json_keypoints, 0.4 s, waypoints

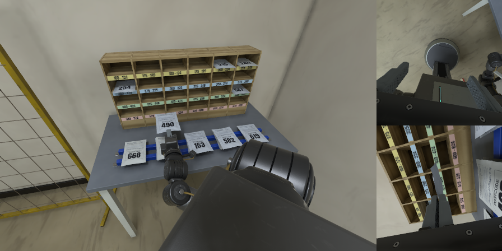R 469 -471 923, 71 -70 0, 0 0 -100, 3. L 300 119 1289, 0 0 -100, 0 -100 0, 110. Base. Head -57 39. Camera 97 -72 1402, 43 -65 -63, -83 -55 0
{"right": {"points": [382.7, -387.0, 923.0, 468.5, -470.9, 934.7, 468.6, -470.9, 911.9]}, "left": {"points": [299.9, 119.4, 1409.0, 299.9, 54.2, 1289.1, 299.8, 184.2, 1288.9]}, "base": [0.0, 0.0, 0.000], "head": [-0.986, 0.680]}

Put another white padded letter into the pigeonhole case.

{"right": {"points": [320.0, -519.2, 953.0, 405.6, -603.2, 963.3, 405.7, -603.2, 943.3]}, "left": {"points": [299.9, 119.8, 1409.0, 299.9, 54.6, 1289.1, 299.8, 184.6, 1288.9]}}
